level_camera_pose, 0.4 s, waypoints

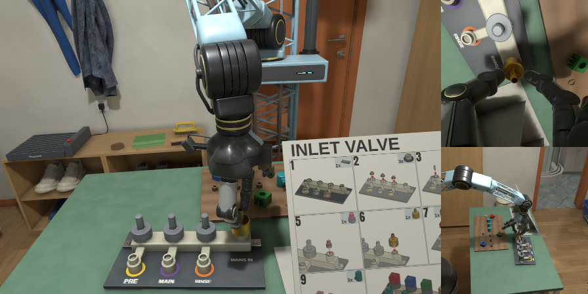R 18 356 475, 3 100 6, 39 -7 92, 29, tips 0 -27 176, 30 125 157, 0 25 178, -30 124 157. Base. Camera 458, -2 42 91, 100 6 0
R505589369503600506539493592029t500500500i500500500m500500500r500500500 B500500500

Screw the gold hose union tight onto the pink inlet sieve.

R505589369503600506539493592017t500505500i500499500m500494500
